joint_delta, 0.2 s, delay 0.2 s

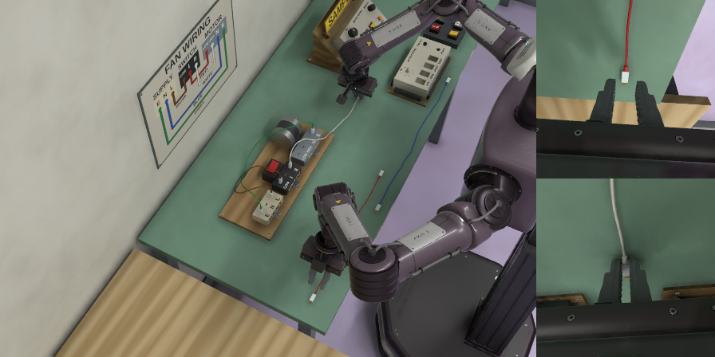R joints 99 23 -132 76 -71 5 -128, 548 -279 15, 0 -34 -94, 100 -1 0, 8. L joints 115 64 -136 120 -80 -14 -127, 371 382 56, 0 34 -94, -100 1 1, 22. Torso joints 701. Base. Camera 88 1097 1667, 28 -48 -83, -88 -48 -2

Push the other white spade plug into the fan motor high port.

R550540557533463557544496 L500500500501500500501500
